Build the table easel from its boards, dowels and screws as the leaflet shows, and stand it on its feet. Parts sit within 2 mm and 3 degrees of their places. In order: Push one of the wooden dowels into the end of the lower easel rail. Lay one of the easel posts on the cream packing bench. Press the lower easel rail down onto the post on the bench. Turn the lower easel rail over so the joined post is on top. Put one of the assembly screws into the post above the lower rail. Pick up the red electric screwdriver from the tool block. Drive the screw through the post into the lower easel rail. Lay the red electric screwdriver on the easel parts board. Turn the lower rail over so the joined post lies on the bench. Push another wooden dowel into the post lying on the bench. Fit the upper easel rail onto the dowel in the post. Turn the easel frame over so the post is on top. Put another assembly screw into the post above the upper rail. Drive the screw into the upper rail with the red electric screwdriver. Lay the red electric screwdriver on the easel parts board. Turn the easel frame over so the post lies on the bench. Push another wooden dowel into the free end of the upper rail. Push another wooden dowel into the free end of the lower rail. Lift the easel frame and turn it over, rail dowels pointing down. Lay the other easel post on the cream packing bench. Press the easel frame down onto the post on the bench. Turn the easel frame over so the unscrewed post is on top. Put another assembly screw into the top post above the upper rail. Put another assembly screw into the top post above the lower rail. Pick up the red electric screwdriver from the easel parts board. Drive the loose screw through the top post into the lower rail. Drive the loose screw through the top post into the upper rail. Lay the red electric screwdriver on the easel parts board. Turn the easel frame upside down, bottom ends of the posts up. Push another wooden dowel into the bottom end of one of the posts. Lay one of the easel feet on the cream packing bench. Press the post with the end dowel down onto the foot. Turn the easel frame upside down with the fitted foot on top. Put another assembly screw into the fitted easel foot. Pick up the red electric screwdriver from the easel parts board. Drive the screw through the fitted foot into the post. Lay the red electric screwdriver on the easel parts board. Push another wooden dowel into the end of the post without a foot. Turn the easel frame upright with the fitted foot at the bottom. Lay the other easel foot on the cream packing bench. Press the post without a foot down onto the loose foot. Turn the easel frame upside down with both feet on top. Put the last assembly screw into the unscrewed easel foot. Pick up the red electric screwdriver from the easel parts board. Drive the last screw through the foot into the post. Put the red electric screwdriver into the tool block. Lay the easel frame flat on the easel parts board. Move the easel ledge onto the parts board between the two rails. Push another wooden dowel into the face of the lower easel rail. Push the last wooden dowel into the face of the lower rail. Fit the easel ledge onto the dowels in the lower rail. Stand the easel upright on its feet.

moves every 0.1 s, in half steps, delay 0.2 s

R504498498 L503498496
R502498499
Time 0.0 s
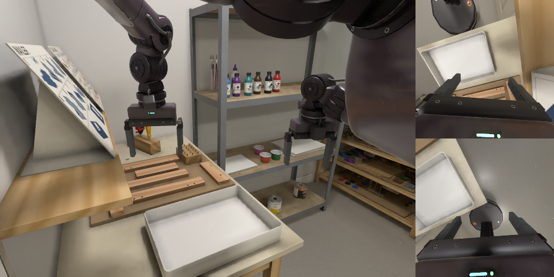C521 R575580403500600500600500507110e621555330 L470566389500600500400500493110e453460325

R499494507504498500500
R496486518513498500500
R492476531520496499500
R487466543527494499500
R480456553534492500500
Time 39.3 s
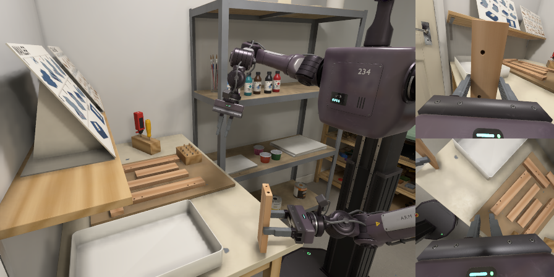C521 R514582467476595480406482528020e558508550 L542621386400500506506499600059e640569340

R456534584508494494500 L502502499
R454532585508494494500
R454532585508496494500
R456532584508496494500
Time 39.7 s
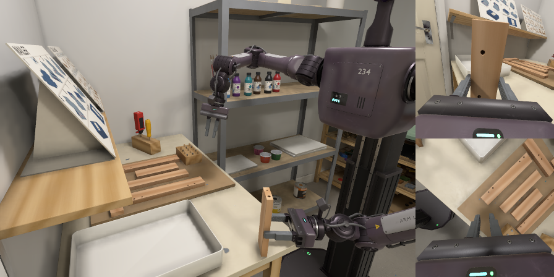C521 R503590485482597484404486523020e561513554 L542622386400500506506500600059e640569340

R456532584508494494500
R456532584508494494500
R454532585508496494500
R453530583506496495500
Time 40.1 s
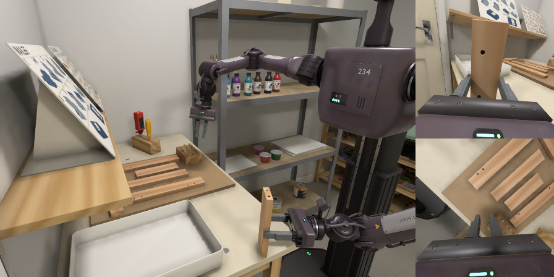C521 R492598504488599489402490518020e560514553 L542622386400500506506500600059e640569340

R456532584506494495500
R456530584509494495500
R453530583509496495500
R457532581508496494500
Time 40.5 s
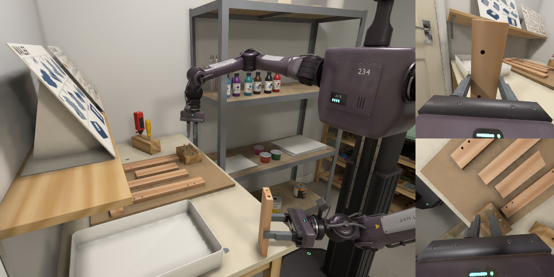C521 R481605523494600493401495514020e554515546 L542622386400500506506500600059e640569340

R464526569506496495500
R472518555505496497500e456548426
R480514544505498497500e463556420
R490514532e472552429
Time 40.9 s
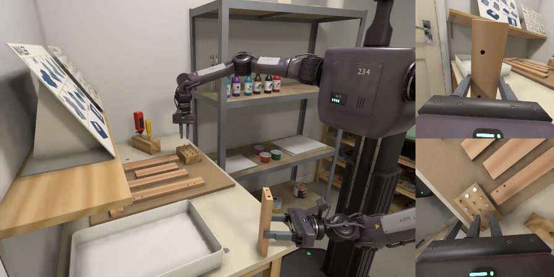C521 R472612540499600498400499510020e544522531 L542622386400500506506500600059e640569340

R491500514503498501500e484536452
R499496503e493516479
hold
R504496500
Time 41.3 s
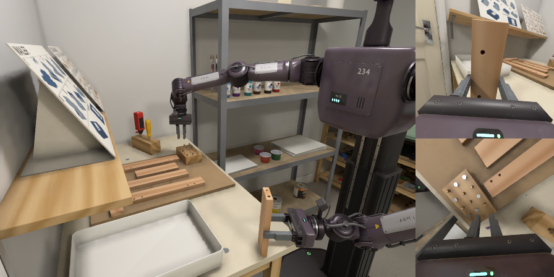C521 R468614545500600500400500509020e540529521 L542622386400500506506500600059e640569340

R504496498
hold
hold
hold
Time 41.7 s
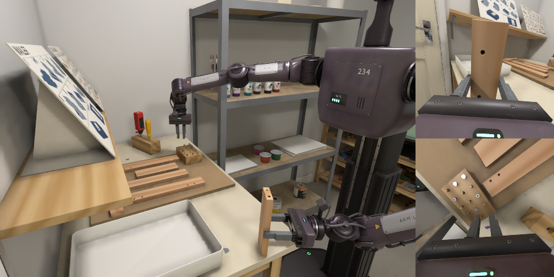C521 R468614545500600500400500509020e540529521 L542622386400500506506500600059e640569340

hold
R509496495
hold
hold
hold
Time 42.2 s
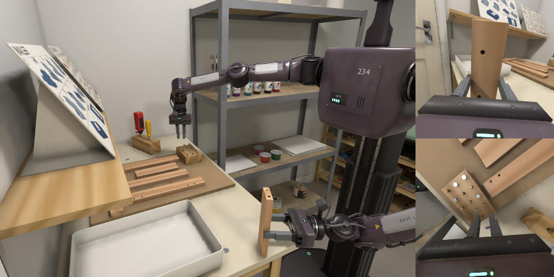C521 R468614545500600500400500509020e540528522 L542622386400500506506500600059e640569340

hold
R507502501
R510508506500502500500
R513518511
R515528515500504500500
R517534516
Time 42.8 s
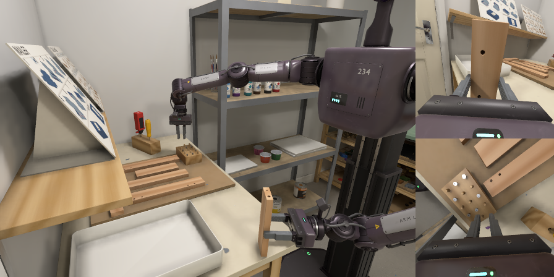C521 R469616546500600500400500510020e540530522 L542622386400500506506500600059e640569340

R516536517500502500500
R513532511501502502500
R508524503
R506514499
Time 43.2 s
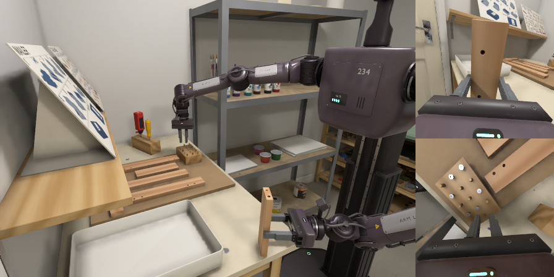C521 R471624550501600500401501512020e541535523 L542622386400500506506500600059e640569340

R504508498500500500500
R504502498
hold
hold
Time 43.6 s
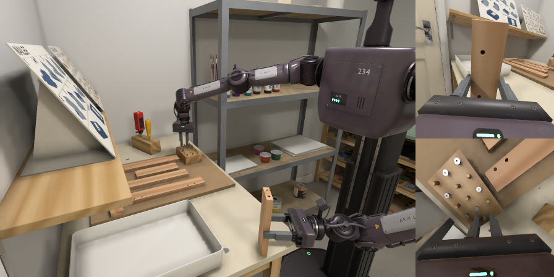C521 R471627551500600500401500512020e541537522 L542622386400500506506500600059e640569340

R506498499500500500480
hold
R505496497
hold
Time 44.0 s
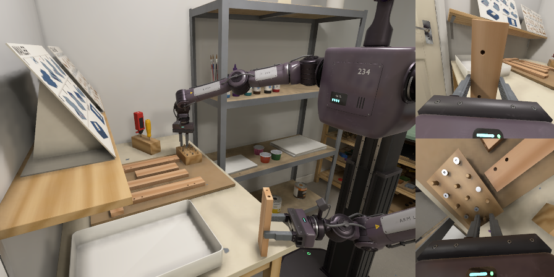C521 R472627551500600500401500512020e541537522 L542622386400500506506500600059e640569340

hold
hold
hold
hold
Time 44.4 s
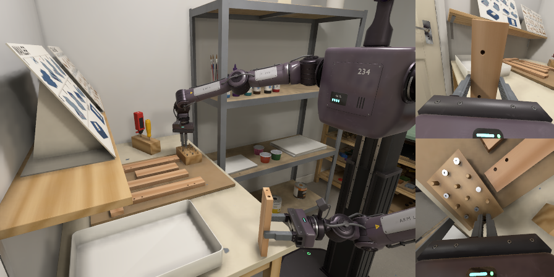C521 R471627551500600500401500512006e541537522 L542622386400500506506500600059e640569340

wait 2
R505490497
R505480497
R508464498
R513452495
R530446489
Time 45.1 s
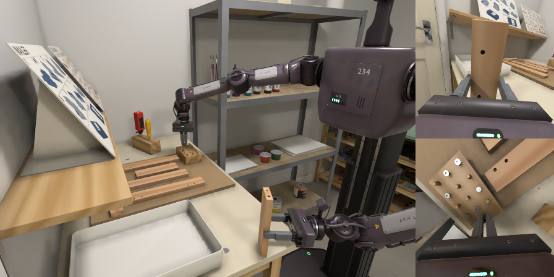C521 R472625551500600500401500512006e541534524 L542622386400500506506500600059e640569340

R546442480
R562442472
R573452466
R578458459
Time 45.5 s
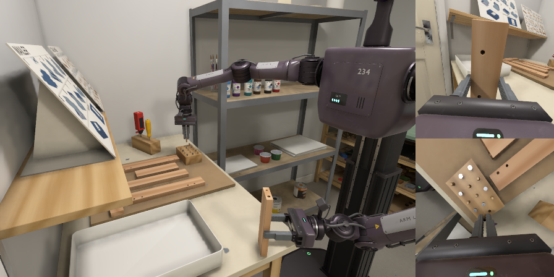C521 R478613548500600500401500512006e552523544 L542622386400500506506500600059e640569340

R580460451
R570466445
R556474443e523486517 Le498500501
R547478439e512478505
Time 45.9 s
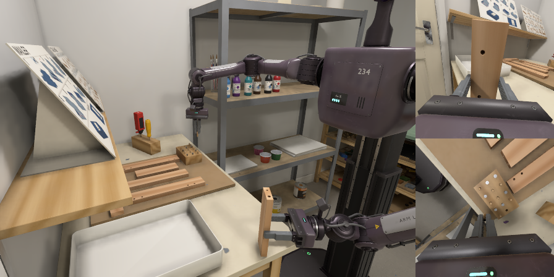C521 R495603540499600501401499512006e566522558 L542622386400500506506500600059e640570340

R542478426499498498500e504476498
R542480412e490474489
R537480402
R532482397
